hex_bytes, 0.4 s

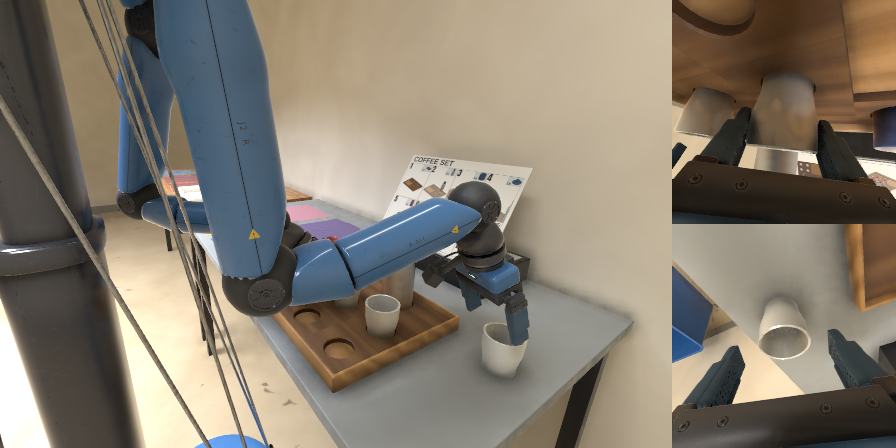R 285 319 486, 35 93 11, -31 0 95, 94. L 28 362 689, 74 67 -2, 3 0 100, 71. Base. Camera 1233, 1 30 96, 100 -2 0

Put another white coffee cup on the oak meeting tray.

8008008008008008000018358028348008008004E2800800800
